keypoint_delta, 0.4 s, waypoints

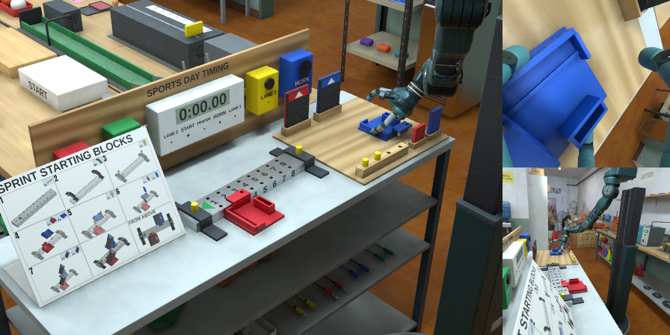R 418 1075 2055, -49 71 51, 38 -36 85, 118, tips 0 -69 152, 56 32 153, -60 35 152. Base. Camera 1132, 0 53 85, 100 0 0

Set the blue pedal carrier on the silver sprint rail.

R500503499518484540483517461t500520501i478488499m526485500 B500500500
